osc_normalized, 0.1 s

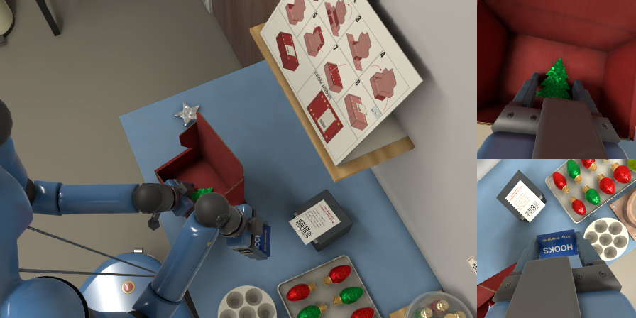R 486 -124 189, 39 -24 -89, -53 -85 0, 72. L 413 116 23, 54 7 -84, 14 -99 0, 69. Base. Camera 290 -461 1479, 18 39 -90, 88 -48 -3

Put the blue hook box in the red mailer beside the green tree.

[0.000, 0.000, 0.000, 0.000, 0.000, 0.000, -0.50, -0.008, 0.008, 0.052, 0.000, 0.000, 0.000, -0.47, 0.000, 0.000, 0.000]
